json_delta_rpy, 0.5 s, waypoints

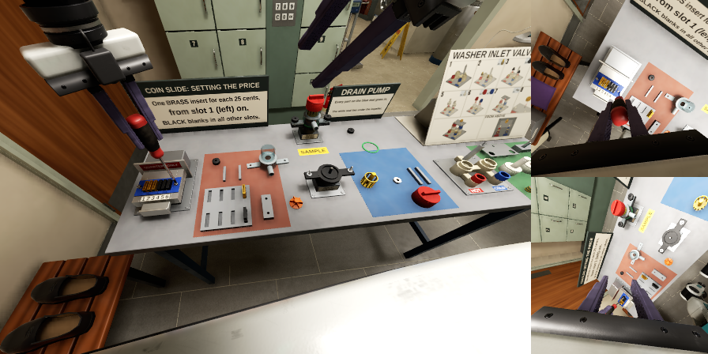R 429 -159 350, 50 32 -80, -81 -16 -57, 54. L 483 160 215, 0 0 -100, 57 -82 0, 29. Base. Head -13 52. Camera 144 -17 452, 61 -14 -78, -22 -98 0

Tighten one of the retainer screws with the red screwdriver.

{"right": {"position": {"x": 0.0, "y": 0.0, "z": -0.4}, "rotation": {"roll": 0.0, "pitch": 0.0, "yaw": 0.1}}, "left": {"position": {"x": -1.1, "y": 3.4, "z": -0.5}, "rotation": {"roll": 0.3, "pitch": -0.1, "yaw": 65.8}, "grip": 0.00}, "base": {"forward": -0.1, "left": 0.0, "turn_left": 0.0}}
